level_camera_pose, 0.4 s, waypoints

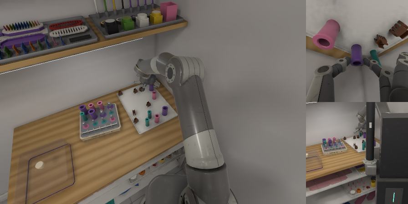R -14 712 802, 15 87 48, -91 -6 41, 33, tips 0 -30 176, 30 120 161, 0 26 179, -30 123 159. Base. Camera 778, 0 75 66, 100 0 0
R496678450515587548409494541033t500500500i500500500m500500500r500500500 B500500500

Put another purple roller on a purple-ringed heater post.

R489666445516587547410494543019t500503499i500498502m500495499r500491507
